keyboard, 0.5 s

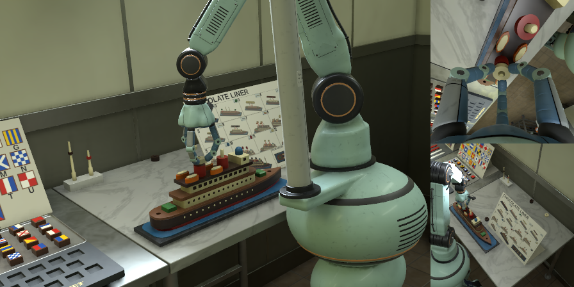R -69 437 1274, 0 100 -1, 63 -1 -77, 26, tips 0 -23 145, 18 10 145, -17 10 144. Base. Camera 1430, -2 30 95, 100 6 0

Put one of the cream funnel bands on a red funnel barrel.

> f7 z2 thumb 0 -8 2 index 10 6 3 middle -10 6 3
